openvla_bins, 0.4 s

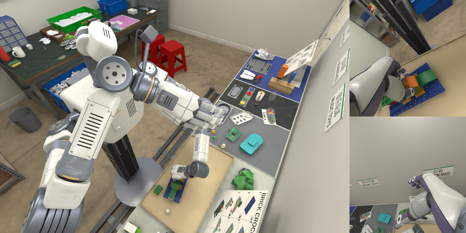R 72 -36 457, 61 2 79, 66 55 -52, 96, tips 15 -12 123, 21 106 124, 4 106 125, -13 107 122, -28 104 102. L 24 340 1015, 0 66 75, 93 27 -24, 15, tips 15 -26 124, 15 -66 125, 7 -45 63, -10 -42 56, -22 -42 51. Base. Camera 1052, 0 -64 -77

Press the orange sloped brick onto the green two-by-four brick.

128 128 128 128 128 128 255 128 128 128 128 128 128 128 128 128 128 128 128 128 128 128 128 127 126 130 128 128 46 125 158 139 123 100 140 128 128 128 128 129 128 128 128 128 128 128 128
